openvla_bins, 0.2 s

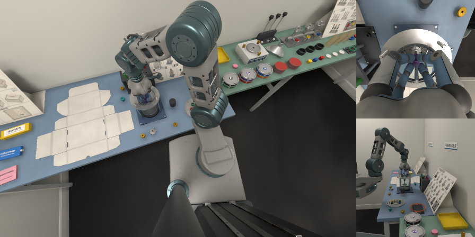R -178 -114 715, 0 40 92, -44 82 -36, 16, tips 0 -16 158, 17 0 157, 0 19 157, -18 0 157. Base. Camera 756, 0 -40 -92

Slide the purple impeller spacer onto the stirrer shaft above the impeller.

128 128 128 128 128 128 45 128 123 128 131 128 128 128 130 128 125 128 128 128 128 128
